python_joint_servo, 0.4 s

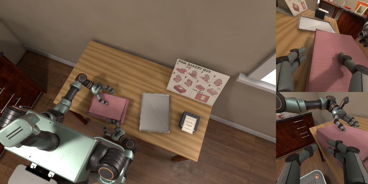R joints -39 6 115 81 -64 0, 271 -52 928, 33 89 -31, 92 -38 -12, 26, tips 0 -21 146, 12 24 147, -12 20 146. L joints 11 0 75 61 -90 11, 462 33 895, -5 -87 -48, -97 -8 24, 86, tips 0 53 145, 12 -50 146, -12 -51 147. Torso joints 823. Base. Camera 91 -341 2208, 35 14 -93, 39 -92 1
right.servo_j([-0.676, 0.107, 2.012, 1.412, -1.125, 0.008])
right.gripper.move(0.026)
right.move_thumb(0.000, -0.021, 0.146)
right.move_index(0.012, 0.024, 0.147)
right.move_middle(-0.012, 0.020, 0.146)
left.servo_j([0.187, -0.001, 1.306, 1.061, -1.578, 0.185])
left.gripper.move(0.086)
left.move_thumb(0.000, 0.053, 0.145)
left.move_index(0.012, -0.050, 0.146)
left.move_middle(-0.012, -0.051, 0.147)
torso.move(0.823)
base.move(0.000, 0.000, 0.000)

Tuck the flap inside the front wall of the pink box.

right.servo_j([-0.709, 0.290, 2.063, 1.561, -1.039, 0.036])
right.gripper.move(0.024)
right.move_thumb(0.000, -0.020, 0.146)
right.move_index(0.012, 0.020, 0.146)
right.move_middle(-0.012, 0.020, 0.147)
left.servo_j([0.175, 0.003, 1.309, 1.060, -1.556, 0.080])
left.gripper.move(0.085)
left.move_thumb(0.000, 0.051, 0.145)
left.move_index(0.012, -0.051, 0.146)
left.move_middle(-0.012, -0.050, 0.146)
